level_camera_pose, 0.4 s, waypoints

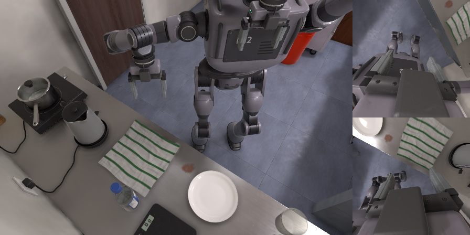R -121 581 492, 1 97 -24, -100 0 -3, 94. L 233 427 549, 0 100 0, -100 0 -5, 94. Camera 877, -4 83 55, 100 4 0
R470645373501597476400500497094 L558607387500600500400500495094

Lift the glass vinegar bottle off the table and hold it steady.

R458666352501577436400499498094
